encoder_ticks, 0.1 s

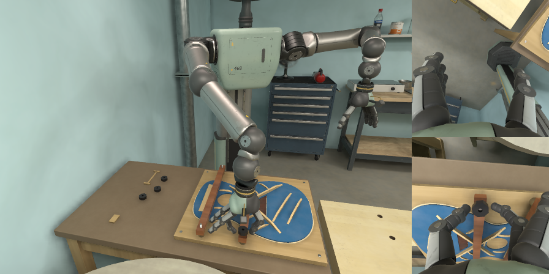R joints 80 9 -120 39 -61 16 -127, 666 -188 78, 0 -1 -100, -27 -96 1, 38, tips 0 -28 144, 23 103 129, 0 28 146, -23 102 129. L joints 133 81 -137 127 -84 3 -137, 371 414 276, -1 1 -100, 0 -100 -1, 126, tips 0 76 145, 23 -74 147, 0 -74 147, -23 -74 147. Torso joints 930. Base. Camera 1226 -391 670, -90 15 -41, 17 98 -3
2957,2150,682,2494,1354,2234,605,38,0,-28,144,23,103,129,0,28,146,-23,102,129,3566,2969,490,3490,1096,2077,491,126,0,76,145,23,-74,147,0,-74,147,-23,-74,147,930,0,0,2048

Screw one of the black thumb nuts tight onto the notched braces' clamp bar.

2956,2154,686,2499,1355,2230,609,39,0,-28,144,23,103,130,0,27,146,-23,102,129,3566,2969,490,3490,1096,2077,492,126,0,76,145,23,-74,147,0,-74,147,-23,-74,147,930,0,0,2048
